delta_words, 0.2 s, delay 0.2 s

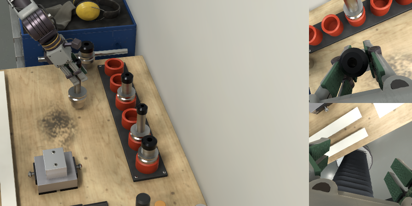R -413 951 852, 0 100 0, -49 0 -87, 112. L -170 1045 1290, 49 87 8, 16 0 -99, 23. Camera 1192, 5 66 75, 100 -8 0

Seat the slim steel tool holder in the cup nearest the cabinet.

R left 2 up 1 tipaway 0 L right 26 up 66 away 51 ccw 2 close 23
